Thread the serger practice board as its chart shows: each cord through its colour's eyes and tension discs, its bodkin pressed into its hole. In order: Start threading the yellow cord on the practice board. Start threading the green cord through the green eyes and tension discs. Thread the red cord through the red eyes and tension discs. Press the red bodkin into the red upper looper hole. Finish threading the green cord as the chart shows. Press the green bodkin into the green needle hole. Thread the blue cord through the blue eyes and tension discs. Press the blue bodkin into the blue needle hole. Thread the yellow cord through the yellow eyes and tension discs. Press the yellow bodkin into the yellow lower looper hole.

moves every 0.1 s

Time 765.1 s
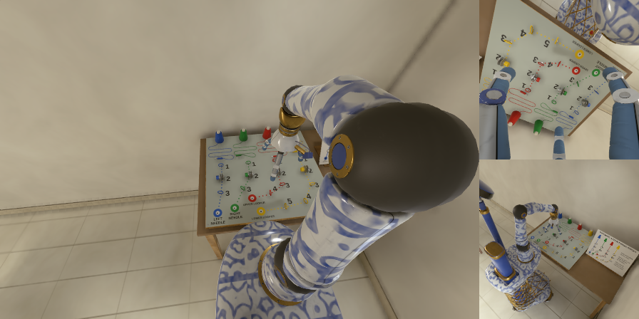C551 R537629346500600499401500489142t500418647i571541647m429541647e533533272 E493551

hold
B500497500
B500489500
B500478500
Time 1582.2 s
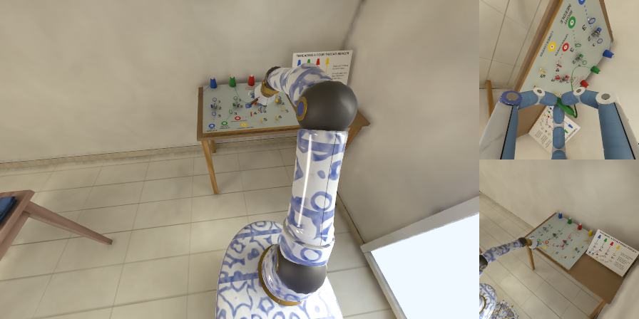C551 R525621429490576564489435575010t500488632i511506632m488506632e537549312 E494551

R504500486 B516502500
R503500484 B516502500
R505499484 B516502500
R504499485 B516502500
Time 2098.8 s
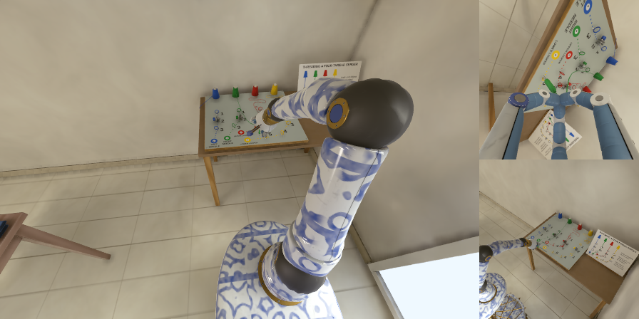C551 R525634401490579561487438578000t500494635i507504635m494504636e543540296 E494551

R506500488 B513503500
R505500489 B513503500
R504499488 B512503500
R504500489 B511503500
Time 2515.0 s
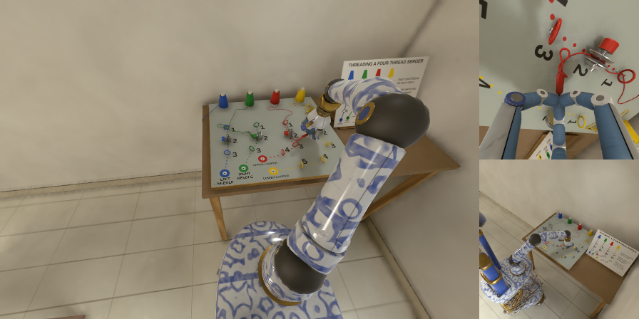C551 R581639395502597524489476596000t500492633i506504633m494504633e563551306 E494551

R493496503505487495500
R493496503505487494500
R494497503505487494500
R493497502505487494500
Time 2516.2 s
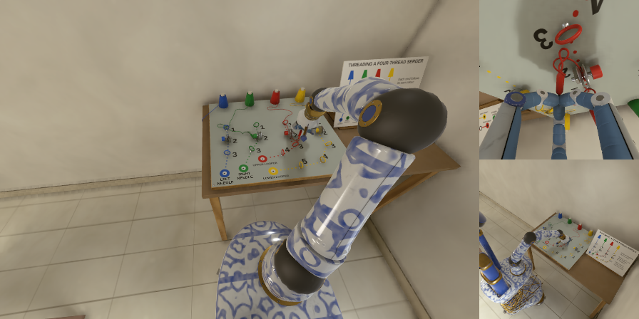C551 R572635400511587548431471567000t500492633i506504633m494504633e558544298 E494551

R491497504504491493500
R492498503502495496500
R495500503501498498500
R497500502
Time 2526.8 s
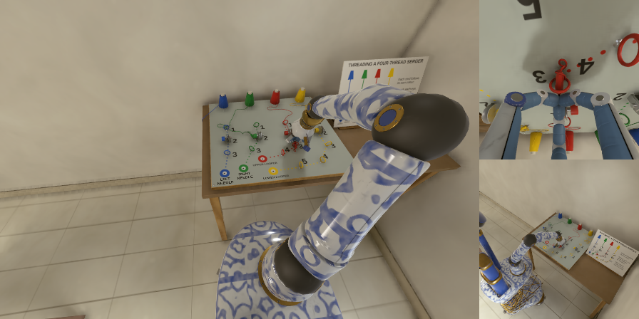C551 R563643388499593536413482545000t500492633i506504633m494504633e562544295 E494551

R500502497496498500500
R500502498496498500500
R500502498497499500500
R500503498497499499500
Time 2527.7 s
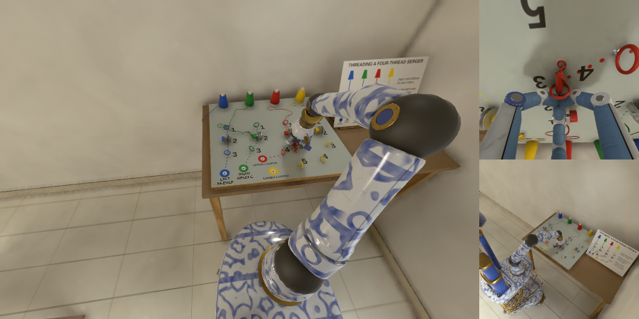C551 R563645387499596529411486544000t500492633i506504633m494504633e563546297 E494551

hold
hold
hold
hold
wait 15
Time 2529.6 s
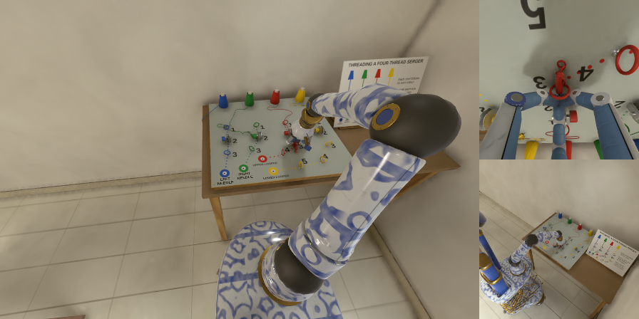C551 R563645387499596529411486544000t500492633i506504633m494504633e563546297 E494551

hold
hold
hold
hold
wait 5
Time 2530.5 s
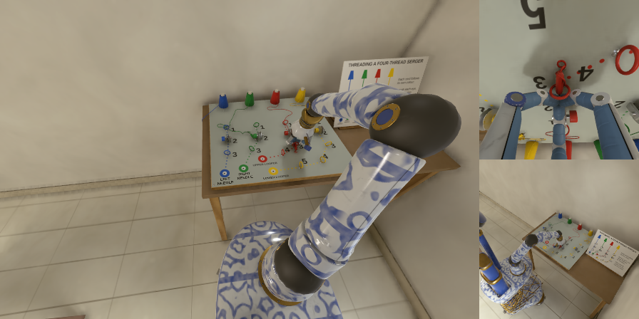C551 R563645387499596529411486544000t500492633i506504633m494504633e563546297 E494551

hold
hold
hold
hold
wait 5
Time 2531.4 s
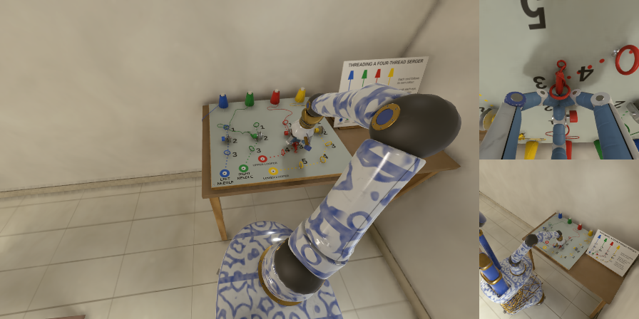C551 R563645387499596529411486544000t500492633i506504633m494504633e563546297 E494551

hold
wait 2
R500500500501500500500
R500500500502500500500
R500500500503500501500
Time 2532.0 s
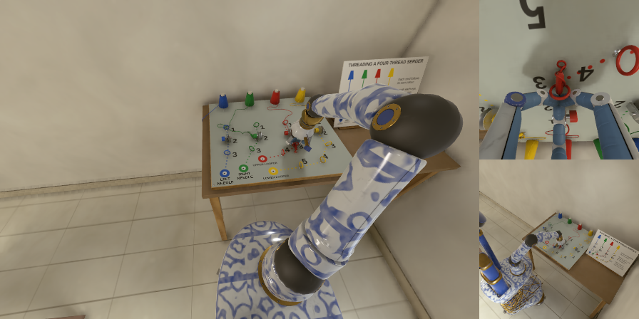C551 R563645387499595531411485543000t500492633i506504633m494504633e563545297 E494551

hold
R500500500502500500500
R499500500502500500500
R500500500502500500500
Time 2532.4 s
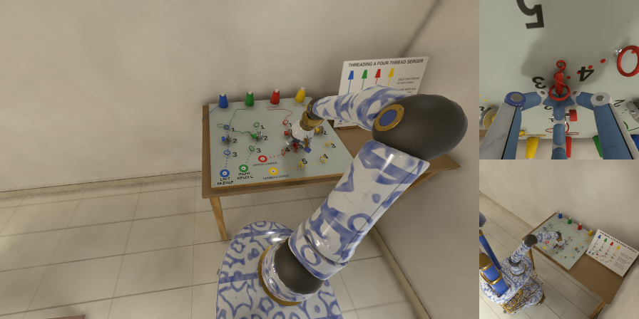C551 R563645387498594534411483543000t500492633i506504633m494504633e563545296 E494551

hold
hold
R500499500
hold
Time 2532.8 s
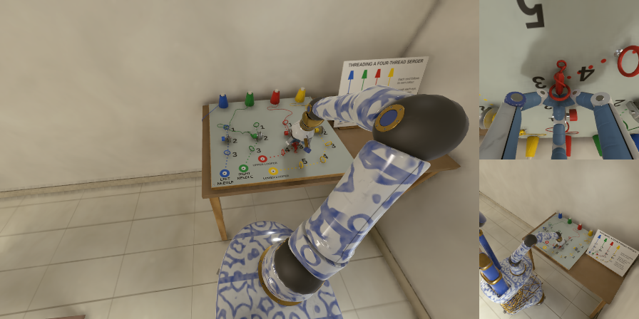C551 R563645387498594534411483543000t500492633i506504633m494504633e563545295 E494551

hold
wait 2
Rt500502499i498499498m502499499
Rt500501500i501500500m501500500
Rt500495500i505503500m495503500
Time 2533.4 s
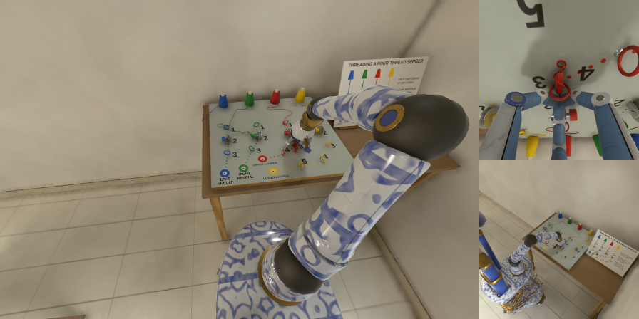C551 R563645387498594534411483543000t500492633i507504633m493504633e563545295 E494551

Rt500494500i506503500m494503500
Ri504503499
hold
Rm499501500
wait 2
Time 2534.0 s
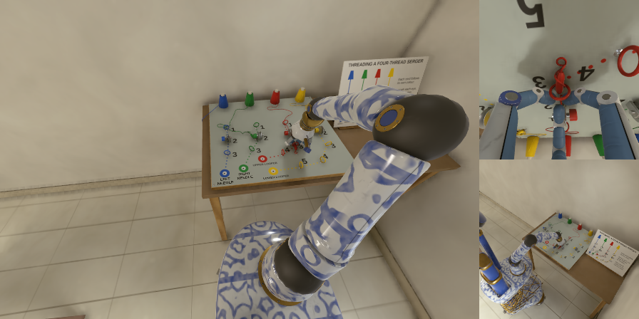C551 R563645387498594534411483543012t500486633i512507632m488507633e563545295 E494551

hold
R500499501t500499500i501501500m499501500
R500498503
R500497504
R500495503i501500500
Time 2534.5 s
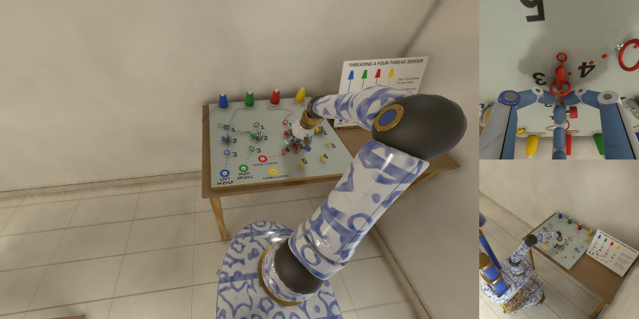C551 R563644388498594534411483543014t500485633i513508632m487508633e563545296 E494551

R499492502
R500490502
R500490501
R500491500
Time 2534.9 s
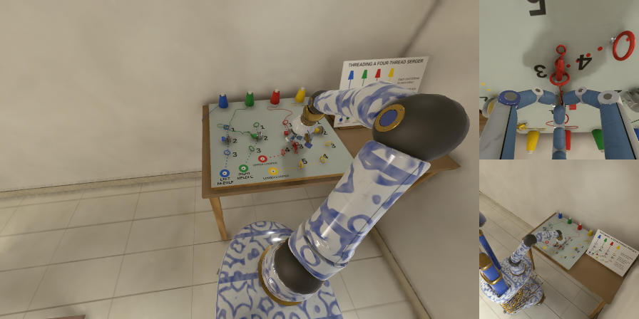C551 R563640389499594534411483543014t500485633i513508632m487508633e562544295 E494551

R500492499
R500493499
R500495500
hold
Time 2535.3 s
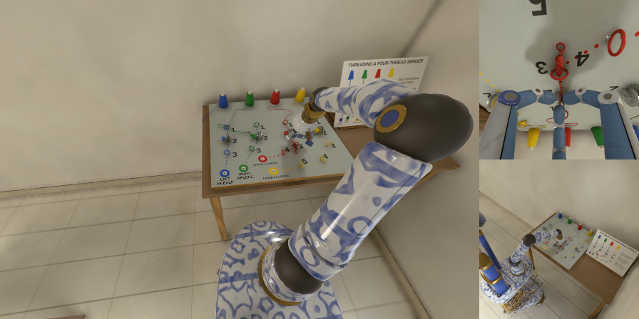C551 R563637389499594534411483543014t500485633i513508632m487508633e562543294 E494551

hold
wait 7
R500497497497506502500t500498500i502501500m498501500
R499495495494512504500
R499496494492515504500
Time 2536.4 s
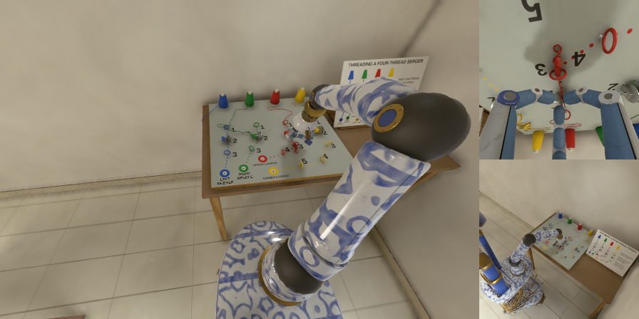C551 R563636388499595531416482551017t500484633i514508632m486508633e561543294 E494551

R499498494492516504500t500498500i502501500m498501500
R498499494492516504500t500498500
R499500494492516504500
R499500494492516503500
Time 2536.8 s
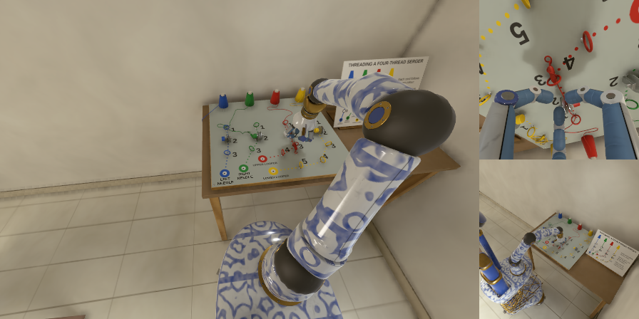C551 R562636384499598519432485572021t500482633i516509632m484509633e559544297 E494551

R498500494493516503500
R499501494493516502500
R499501495492516501500e501505509
R498502494492516501500
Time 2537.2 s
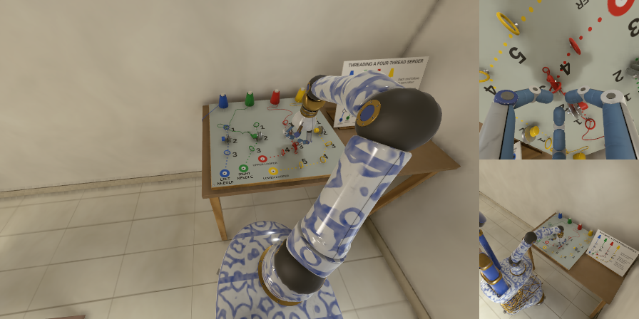C551 R562636382500600509453492588021t500481633i516509632m484509633e558545300 E494551

R499502494492517501500
R499502494492517501500
R499503495492516500500
R499504494493516499500
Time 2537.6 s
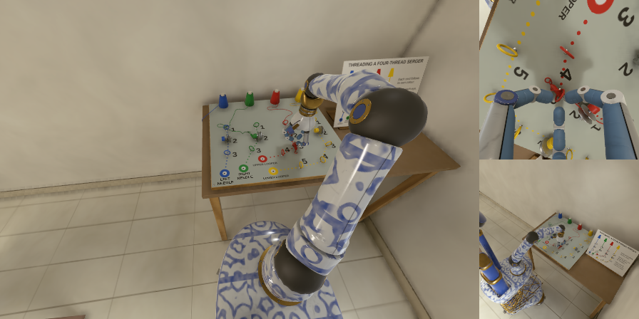C551 R561637379499600497477503597021t500481633i516509632m484509633e557547304 E494551

R499504494493516499500
R499507494493515498500
R499509496493513498500
R499506497496508499500
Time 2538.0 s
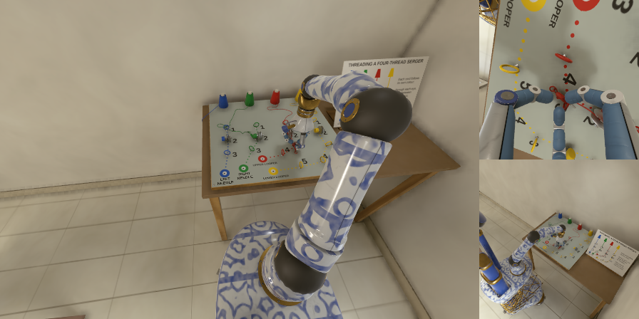C551 R561640376500599487500513599021t500481633i516509632m484509633e556549308 E494551

hold
hold
hold
R502503500
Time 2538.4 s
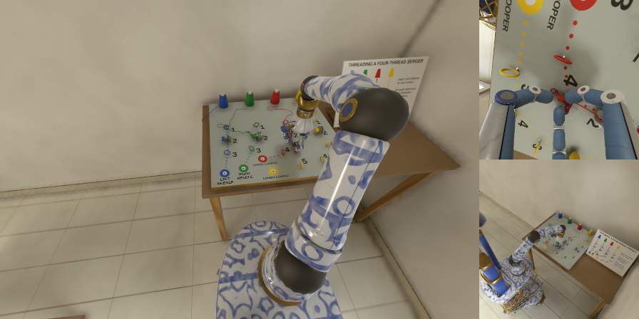C551 R561640376500599486502514599021t500481633i516509632m484509633e556550309 E494551

R503506499
R504508499
R505508499
R504508499
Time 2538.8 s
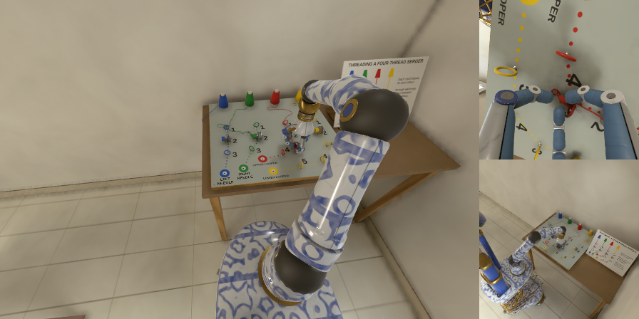C551 R563644375500599486502514599021t500481633i516509632m484509633e557550309 E494551

R503508500
R502507500
R501505500
R500504501
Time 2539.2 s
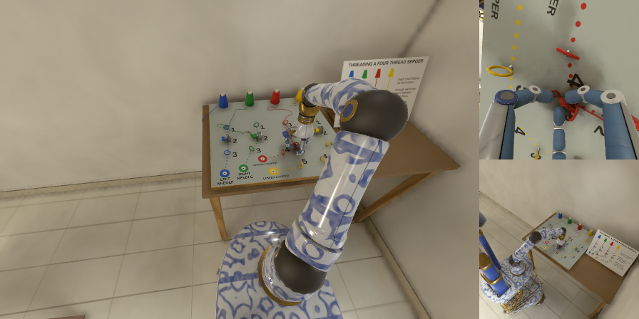C551 R563647375500599486502514599021t500481633i516509632m484509633e558551310 E494551

R500503501
hold
R500500500
hold
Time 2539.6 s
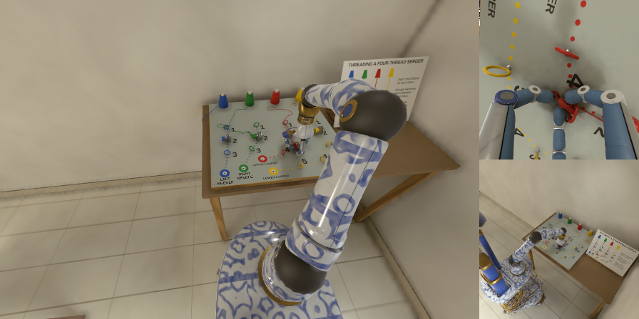C551 R563647375500599486502514599021t500481633i516509632m484509633e558552311 E494551

R500500500
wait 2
Rt500506500i496498500m504497500
hold
Ri496498500m505497500
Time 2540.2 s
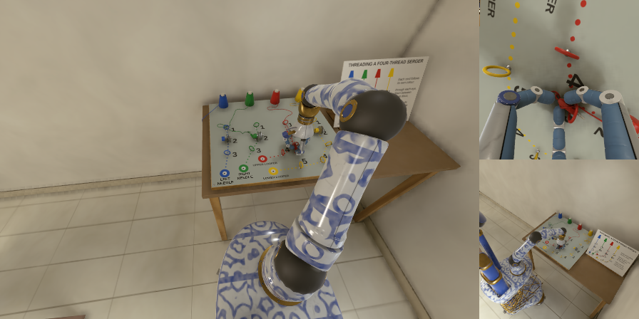C551 R563647375500599486502514599015t500485633i514508633m486508633e558552311 E494551

Rt500501499i499499499m502499499
Rt500502498i497498498m503499498
hold
Ri497499499
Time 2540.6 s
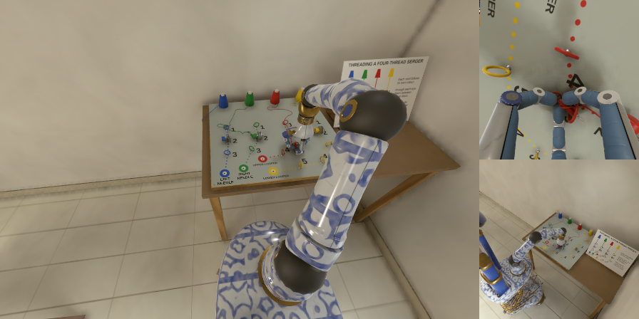C551 R563647375500599486502514599011t500488632i512507632m488506632e558552311 E494551

Rt500501500
hold
hold
hold
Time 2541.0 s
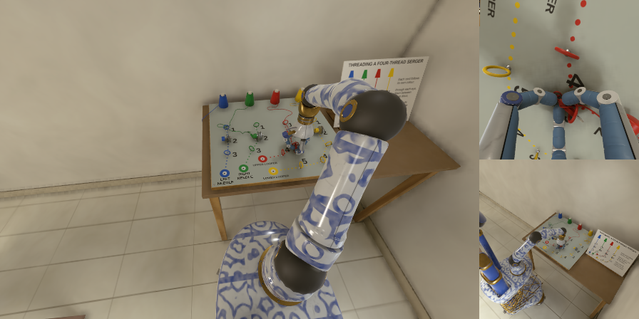C551 R563647375500599486502514599010t500488632i512507632m488506632e558552311 E494551

hold
hold
hold
hold
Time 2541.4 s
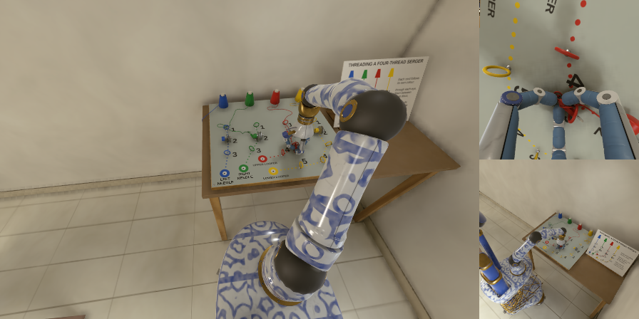C551 R563647375500599486502514599010t500488632i512507632m488506632e558552311 E494551

R500499499
R500498497
R500498496
R500499495
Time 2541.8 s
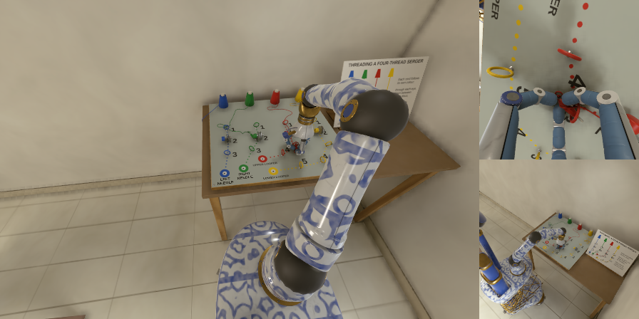C551 R563647374500599486502514599010t500488632i512507632m488506632e558551310 E494551

R501500494
R501500493
R500500493
R500500493
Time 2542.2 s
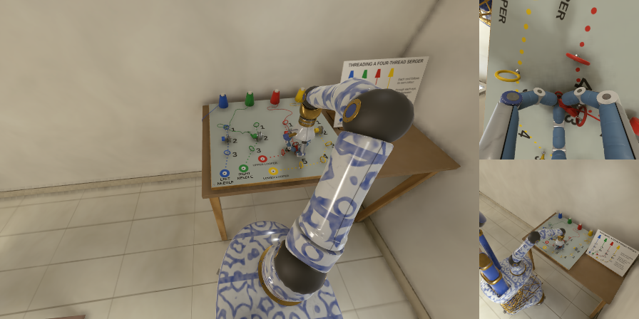C551 R564647372500599486502514599010t500488632i512507632m488506632e558549308 E494551

R501500493
R501500493
R501500494
R501500495
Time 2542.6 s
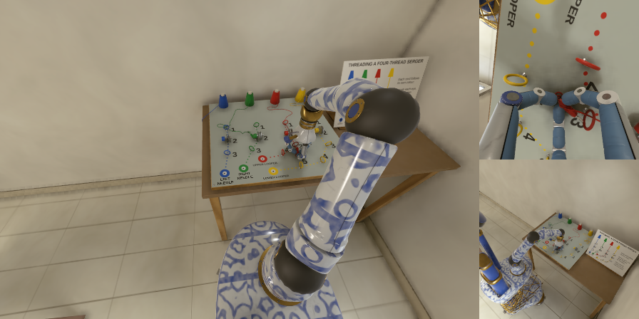C551 R564647369500599486502514599010t500488632i512507632m488506632e557548306 E494551

hold
hold
hold
hold
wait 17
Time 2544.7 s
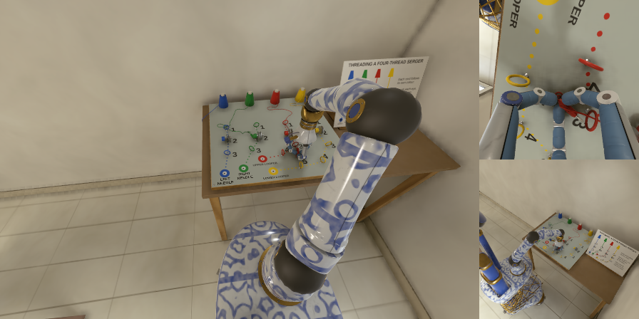C551 R564647368500599486502514599010t500488632i512507632m488506632e557548305 E494551

hold
R501498500500505501500
R501496500500510502500
R502496500500512503500
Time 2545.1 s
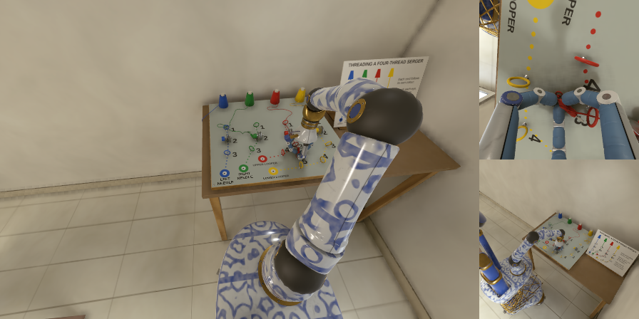C551 R564646368497599486511514598010t500488632i512507632m488506632e558548305 E494551

R502497500500514504500
R502497500500515504500
R501497500499515504500
R501498500499515504500
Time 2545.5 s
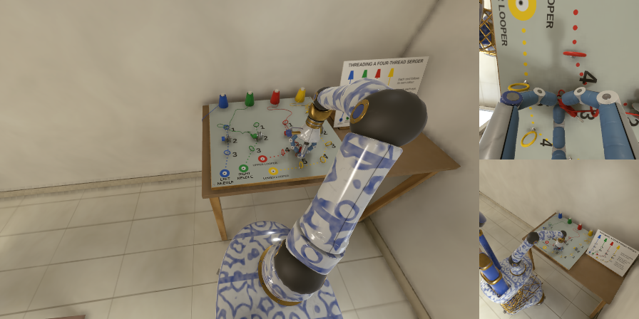C551 R565645368488598487532516593010t500488632i512507632m488506632e559548304 E494551

R502499500499515504500
R502498499498514504500
R502498500498514504500
R501498500498515504500e507502499
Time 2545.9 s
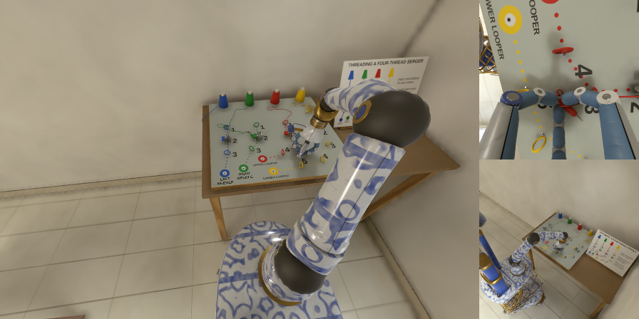C551 R565644368480597488551521584010t500488632i512507632m488506632e560548304 E494551

R501498500497515504500
R502499500497514505500
R502499500497514505500
R502499500497514504500
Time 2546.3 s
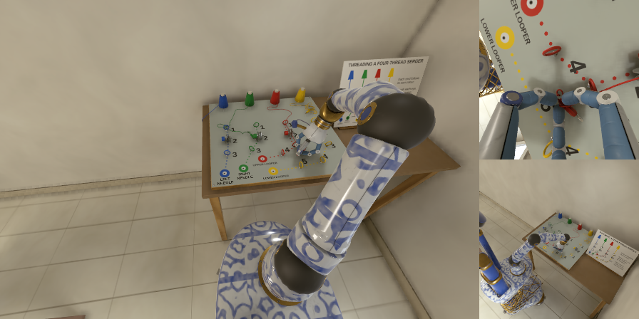C551 R565644368471595490566528569010t500488632i512507632m488506632e563549304 E494551

R501499500496514504500
R501499499496514504500
R502499499496514504500
R502500500495514505500
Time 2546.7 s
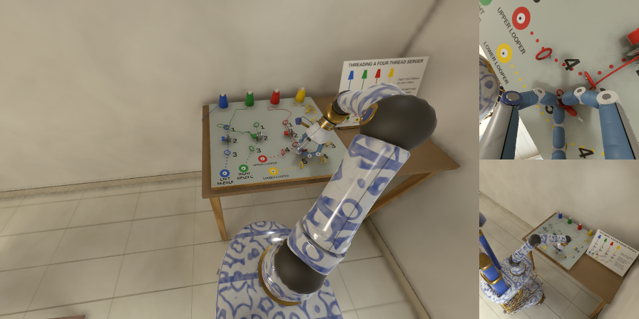C551 R566643368463592491578536552010t500488632i512507632m488506632e565550305 E494551

R502500501495514505500
R501500500495513504500
R501501499495513504500
R501502500494513505500
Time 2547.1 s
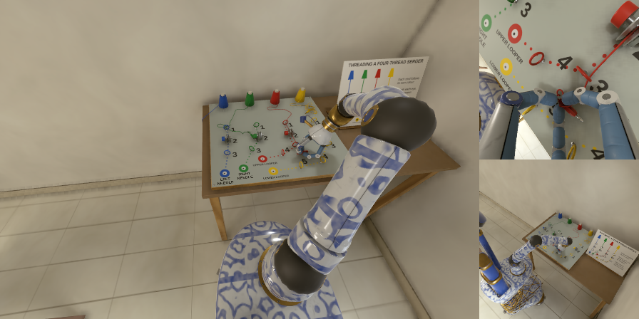C551 R566644368455589492584545532010t500488632i512507632m488506632e567552305 E494551

R502502500494513505500
R501504500494512504500
R501506500494511504500
R501507500496507502500
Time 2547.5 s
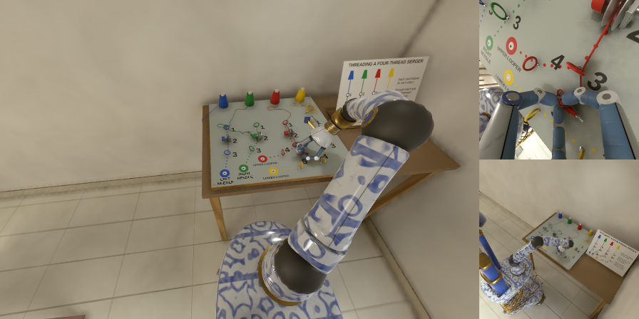C551 R566646368448585493584552512010t500488632i512507632m488506632e569554307 E494551

R501506500499503501500
hold
R500501500
Ri498499499
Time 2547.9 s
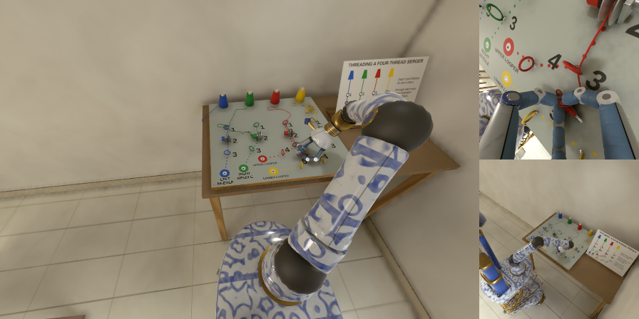C551 R566647368448585493584553511010t500488632i512507632m488506632e570555308 E494551

hold
hold
hold
hold
hold
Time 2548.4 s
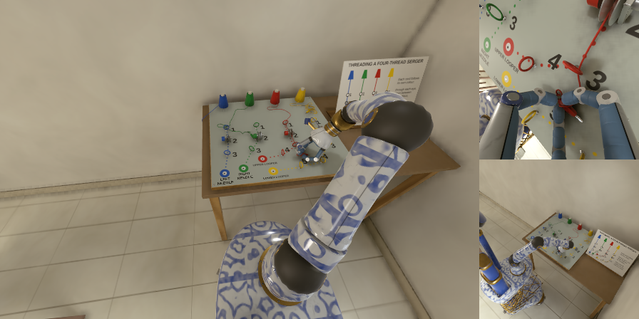C551 R566647368448585493584553511010t500488632i512506632m488506632e570555308 E494551

R500500499
hold
hold
hold
